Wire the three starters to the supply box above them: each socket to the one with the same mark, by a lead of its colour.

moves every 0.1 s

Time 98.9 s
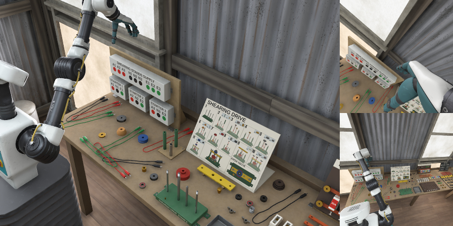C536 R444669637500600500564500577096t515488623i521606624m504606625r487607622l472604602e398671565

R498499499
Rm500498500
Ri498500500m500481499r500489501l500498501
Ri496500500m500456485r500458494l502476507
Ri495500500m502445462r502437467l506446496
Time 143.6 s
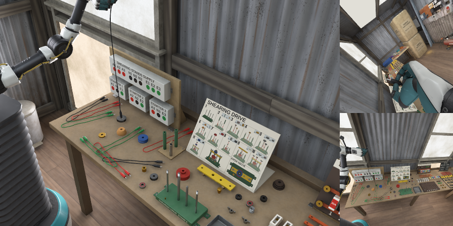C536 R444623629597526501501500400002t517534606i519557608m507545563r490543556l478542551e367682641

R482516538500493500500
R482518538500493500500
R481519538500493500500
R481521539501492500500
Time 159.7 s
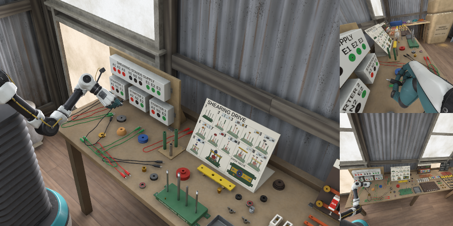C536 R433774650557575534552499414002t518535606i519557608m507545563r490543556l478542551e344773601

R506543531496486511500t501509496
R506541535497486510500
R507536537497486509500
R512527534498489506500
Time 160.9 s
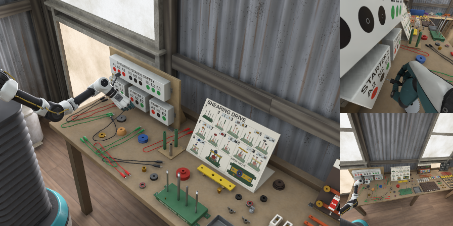C536 R443795674535584541570505429002t518534606i519557608m507545563r490543556l478542551e347765622

Rt500504498m500500501r500499501
Rm500500501l500499501
R500498500
hold
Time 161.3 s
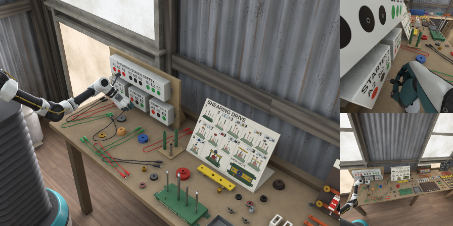C536 R443795675535584541570505429002t518534606i519557608m507545564r490542557l478541552e347765622

hold
hold
R501498501500501499500
R502498502501502499500
R503499503501502499500
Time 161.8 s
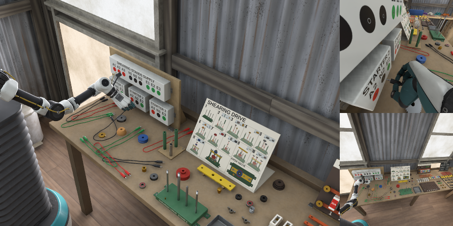C536 R444795675537584541569505427002t518534606i519557608m507545564r490542557l478541552e347764623

R503499503501502499500
R502499502
R501498502
R501497502
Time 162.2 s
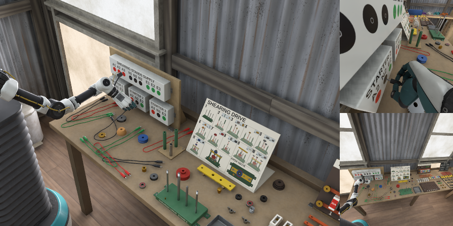C536 R446795676538583540568505426002t518534606i519557608m507545564r490542557l478541552e348763624

R501496502
R501495502
R501494502
R500494501
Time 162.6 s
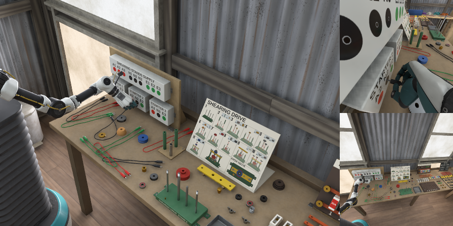C536 R447794677538583540568505426002t517534606i519557608m507545564r490542557l478541552e349761626

hold
hold
hold
R500498501t501506497i501493496m500500501l501500500
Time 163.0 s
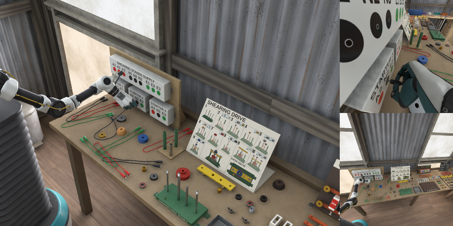C536 R447794677538583540568505427002t517534606i519557608m507545564r490542557l478541552e349761626

R501498502t502509496i502490495
R501497504t502510495i502489494m500500499
R501497505t502513494i502488493r500501499l500501499
R501498505t503515492i502486491
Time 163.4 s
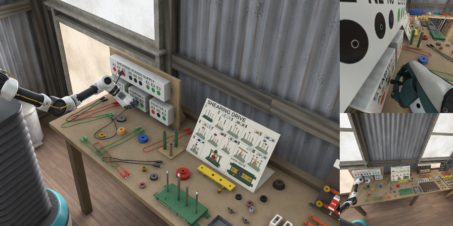C536 R448794678538583540567505426001t517535606i519557608m507545564r490542557l478541552e349760627

R501498506t503517491i503484489
R501497506t504518490i504482488
R502497507t504520488i504481486
R502497508
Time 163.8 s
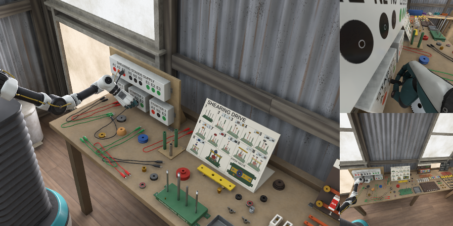C536 R448794679538583540567505426001t517535606i519557608m507545563r490543556l478542551e350759629

R502498508
Ri504480486
R500497507
hold
hold
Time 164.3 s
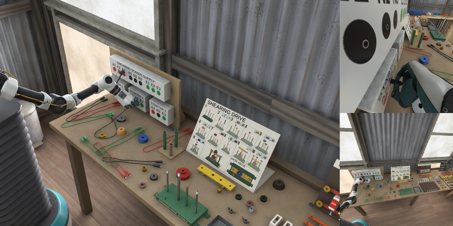C536 R449794679538584540567505426000t516536606i518557608m507545563r490543556l478542551e350758630

R499498503t504516491i504482488
R498498499t504514492i503484489
R498498498t504513493i503486491
Rt503510495i502489493
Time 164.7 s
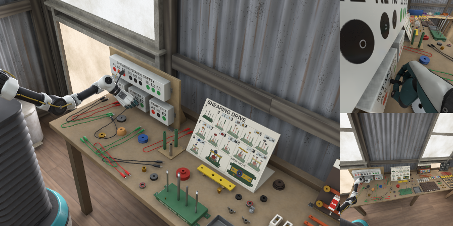C536 R449794679538583540568505427001t517535606i519557608m507545563r490543556l478542551e350759628

Rt500503498i500496498
R497497499t499499500i500501500
R490496491t500497500i500503500
R481495482500499499500t500499500i500501500
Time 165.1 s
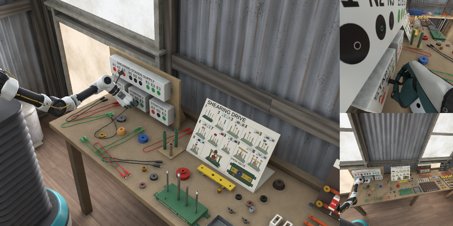C536 R446793677538583541568505427004t517533606i518559608m507545563r490543556l478542551e349760627

R473495476498495499500t500498500i500502500
R471494475496489499500t500491500i499510499m500499503r500499502l500499502
R472494478495484500500t497481505i497521502m500500506r500498504
R474495483496482500500t497481510i497524510m500500506r500498507l501498505
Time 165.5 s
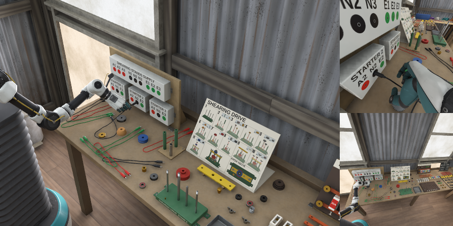C536 R436792669533585542577501436018t516524607i517569609m507544566r490542558l478541553e343771611

R478497489497481501500t497485509m500500506l501499503
R481499494498480501500m500499505
R484499496499480501500t500496503i500501501r500500502l501499503
R485500498500480501500m500500502r500500502
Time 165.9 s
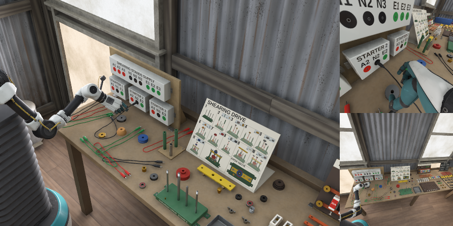C536 R428792665519586547593501462041t514509617i515586618m507543573r490541564l479539557e342774597

R485500498499480502500t502499501r500500502
R485499498499480502500l500500502
R485499498500480501500
R485500498500480501500
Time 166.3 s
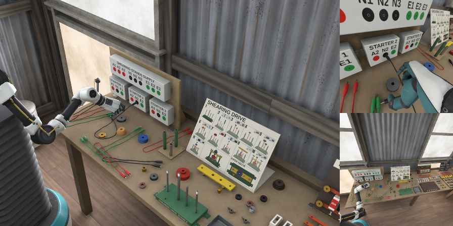C536 R421793665503587549599502490042t515508618i515586618m507544574r490541566l479539559e344773585

R485500498500480501500
R485499499499480502500
R486500499499480502500
R487500499500480502500
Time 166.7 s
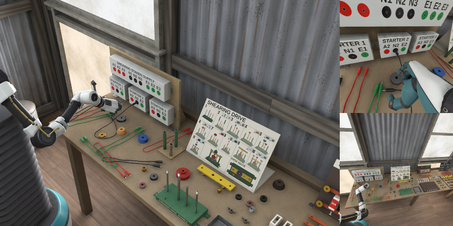C536 R415793664488587547598504518042t516508617i515586618m507544574r490541566l479539560e348768574

R490501498500480501500m500500501
R493501498499480501500
R495502497499480502500
R496503498499480502500
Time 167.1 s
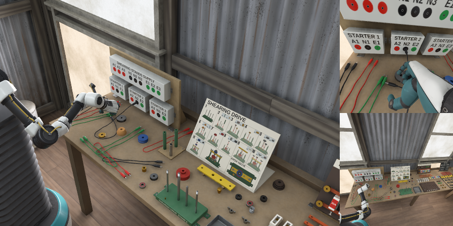C536 R412795663473587541589507544042t516508617i515586618m507544575r490541566l479539560e354761567

R497503498499480502500
R498503498499480502500
R498505497499480502500
R498508497499481501500
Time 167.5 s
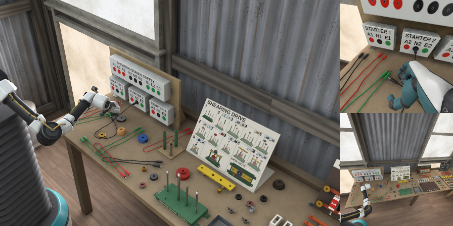C536 R411797661462587532576509565042t516508617i515586618m507544575r490541566l479539560e359756567

R500514496499487501500
R502518496500493500500
R502514497
hold
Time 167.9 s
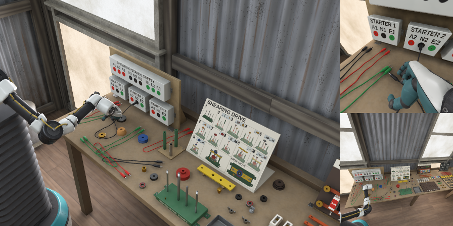C536 R412803660458587526567510574042t516508617i515586618m507544575r490541566l479539560e360757570

hold
hold
R495504502499501500500
R492509504
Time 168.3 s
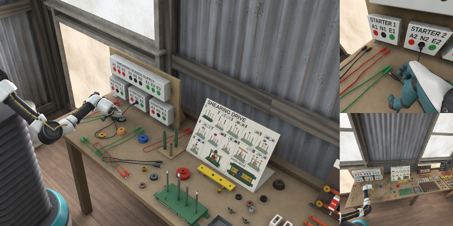C536 R411805660458587526567510573042t516508617i515586618m507544575r490541566l479539560e359758571

R492512505499501500500
R494511504t500502496i500497496
R494509501t499503500i500497500m500500499
R491507500499500501500t500507499i501493499m500500497r500500498l500500498
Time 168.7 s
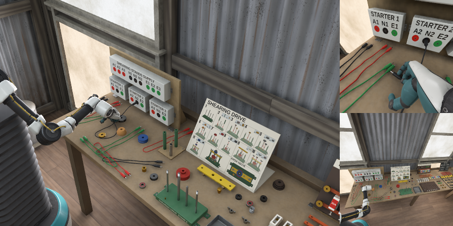C536 R409809661458587526568511573038t515510616i515584617m507544574r490541566l479539560e356762573

R489506499t500506499i500494499r500500497l501500497
R489506499499500501500i500495498m500500497
R491504500499500501500t500502499i500498499m500500497r500500497l501501498
R492504500t500502499i500498499m500500497r500500497l500501498
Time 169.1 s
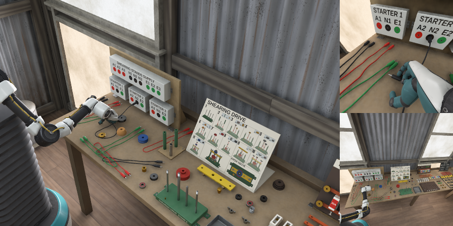C536 R405811661457587525567512573030t515516615i516577614m507544570r490541562l479540556e354763572

Rt500503499i500497499m500500497l500500498
R497503501498500502500t500503498i500497499m500500497r500500497l500500498
R500502502t500504498i500497499m500500497r500501498l500501498
R501501502498500502500t500502498i500498499m500500497r500501498l500501498
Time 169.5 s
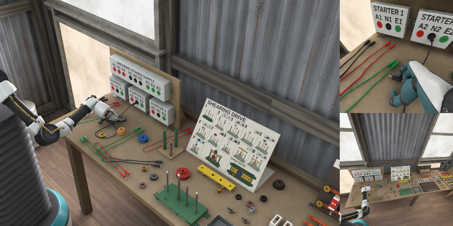C536 R405812662456587524567514573025t515519613i516574612m507544567r490541559l479540554e354764574

R500501501497500502500t501504497i501497498m500501498r500501498
R501500502497500502500t500501498i500500499m500501498r500501498l500501498
R501500502t501507495i501493494
R501500502500500500500t501506494m500501498r500501498
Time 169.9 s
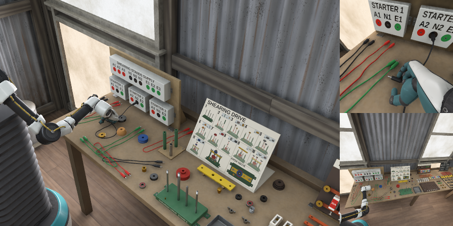C536 R405813662454586521567518572017t516525608i517568607m507545564r490542557l478541551e354764577

R500501502504500497500t502510494i502490495
R500502501507500494500t502506497i501495499r499501498l500501499
R500503500509500492500t501498501i500499502m500498511r500498509l501498508
R500503501509500492500t500498502r500497510l501497509
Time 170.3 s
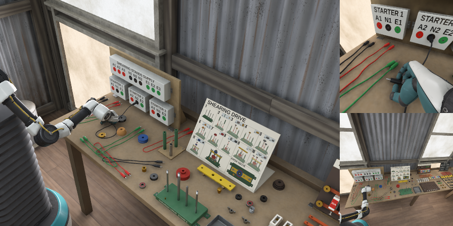C536 R406814663461587529568505573008t518530605i518562606m507543568r490541560l479540555e353765573

R499502501506500494500t500496502i500501502
Rt500503499i500496499m500500501r500500501l500500501
Rt500508498i501492497m500500497r500500497l500500497
R499501501t500509497i501491496l501500497
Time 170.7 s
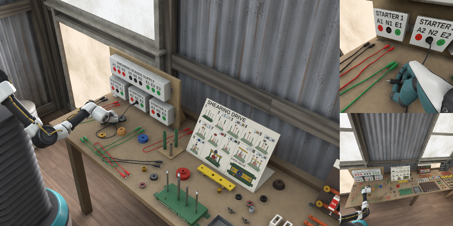C536 R406814663465588533568500573003t518533604i519558605m507543571r490540563l479539557e351765571

Rt500508498i501493498m500500497r500500497l501501497
Rt500507498i501493498m500500497r500500497
Rm500500497l500500498
Rt500508497i501492498m500500497r500500497l500500498
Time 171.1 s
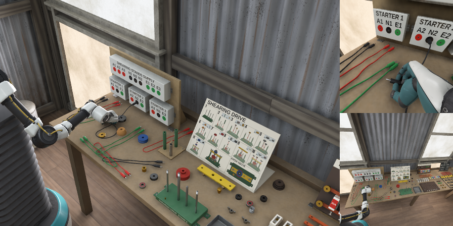C536 R406814663465588533568500573001t518534605i519557606m507543568r490540560l479540555e351765571

Rt500509496i501492497m500500497l500500498
Rm500500497r500501498l500501498
Ri502491496m500501498r500501498l500501498
R499495500
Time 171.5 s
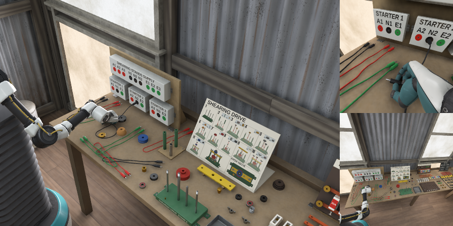C536 R407814663465588533568500573001t518534606i519557607m507544564r490541557l478541552e351765571

R499484499
R499474497500504501500t501509496i501492497m500501499r499501499l500501499
R498468495500508500500t500506497i500495498
R495472492501513500500t500505498i499496499r500502499
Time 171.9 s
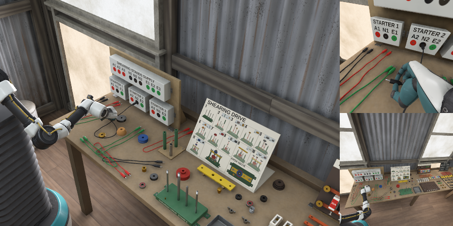C536 R407806662466588534572500570002t518534606i520557607m507545563r490541556l478541551e354761566

R491478491502516501500i500495498
R489484490502519501500
R490485491502520501500t500507497i501494497
R490485491502520501500t501506497
